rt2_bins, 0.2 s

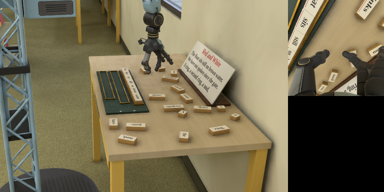R 640 168 80, 3 2 -100, 90 44 3, 39, tips 0 -32 176, 30 125 157, 0 30 179, -30 124 157. Base. Camera -131 -1735 754, 33 87 -38, 94 -35 2

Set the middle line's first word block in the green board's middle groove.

0 156 166 125 128 128 183 189 128 128 128 128 128 128 128 128 128 128 128 128 128 128 128
